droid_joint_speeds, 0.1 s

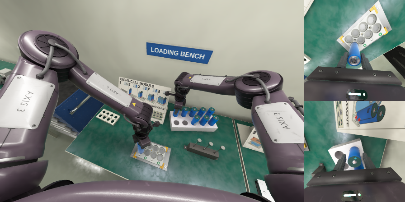R joints 94 15 -126 62 -59 19 -119, 595 -153 127, 0 0 -100, 99 -17 0, 52. L joints 111 9 -133 119 -50 4 -49, 335 73 142, -4 8 -100, -88 -48 0, 39. Torso joints 881. Base. Camera 137 4 739, 66 3 -75, 5 -100 0

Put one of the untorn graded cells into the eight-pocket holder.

[0.00, 0.00, 0.00, -0.01, 0.00, 0.01, 0.00, 0.53, -0.08, 0.00, 0.04, -0.08, -0.06, -0.01, -0.05, 0.73, 0.000, 0.000, 0.000, 0.00]
